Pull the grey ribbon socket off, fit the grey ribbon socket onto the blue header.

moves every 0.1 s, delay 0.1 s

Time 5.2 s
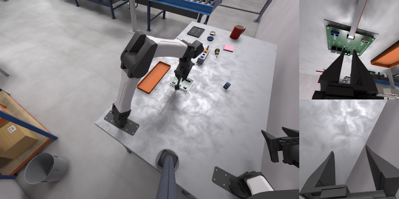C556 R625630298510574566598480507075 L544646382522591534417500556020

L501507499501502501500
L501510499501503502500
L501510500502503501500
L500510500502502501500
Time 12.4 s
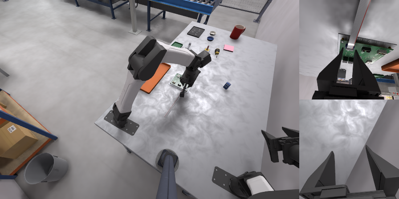C556 R625630298510574566598480507075 L553653376523590536419497559037

L498480498500500500518
L497470496
L495464492500500500519
L493463489
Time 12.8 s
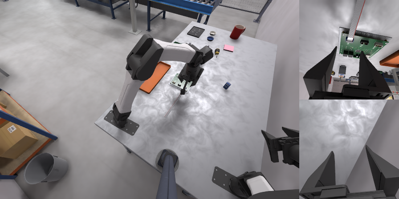C556 R625630298510574566598480507075 L552645375523590536420496559067

L493468489
L494477491
L496486494
hold
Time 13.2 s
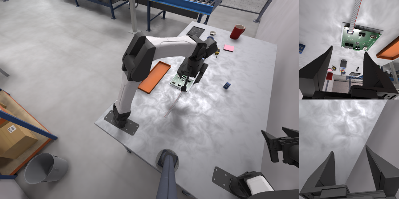C556 R625630298510574566598480507075 L550634371523590536420496559075

L499497499
hold
hold
hold
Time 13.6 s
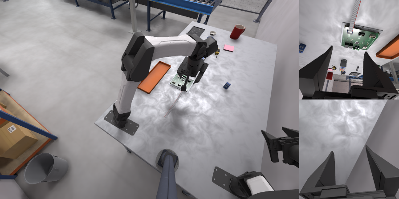C556 R625630298510574566598480507075 L550634371523590536420496559075

hold
hold
hold
hold
